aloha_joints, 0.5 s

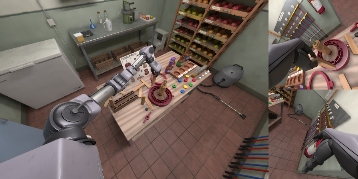R joints 32 93 125 89 -85 35, 423 -451 501, 0 0 -100, 100 0 0, 96, tips 15 -12 123, 26 105 124, 5 106 125, -16 106 122, -40 102 103. L joints 47 39 59 69 -94 -80, 600 507 213, 22 1 -97, -41 91 -9, 1, tips 15 -35 125, 21 -56 126, 5 -45 63, -12 -43 56, -28 -40 51. Torso joints 785. Base. Head 65 54. Camera 190 66 789, 24 53 -81, 91 -42 0
[0.822, 0.688, 1.037, 1.200, -1.640, -1.399, 0.01, 0.015, -0.035, 0.125, 0.021, -0.056, 0.126, 0.005, -0.045, 0.063, -0.012, -0.043, 0.056, -0.028, -0.040, 0.051, 0.560, 1.616, 2.181, 1.559, -1.475, 0.612, 1.00, 0.015, -0.012, 0.123, 0.026, 0.105, 0.124, 0.005, 0.106, 0.125, -0.016, 0.106, 0.122, -0.040, 0.102, 0.103, 0.785, 0.000, 0.000, 0.000, 1.142, 0.946]

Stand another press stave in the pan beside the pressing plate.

[0.782, 0.635, 1.109, 1.141, -1.587, -1.317, 0.00, 0.017, -0.044, 0.122, 0.020, -0.048, 0.123, 0.005, -0.045, 0.063, -0.012, -0.043, 0.056, -0.028, -0.041, 0.051, 0.561, 1.616, 2.180, 1.559, -1.475, 0.612, 1.00, 0.015, -0.012, 0.123, 0.026, 0.105, 0.124, 0.005, 0.106, 0.125, -0.016, 0.106, 0.122, -0.040, 0.102, 0.103, 0.785, 0.000, 0.000, 0.000, 1.142, 0.946]
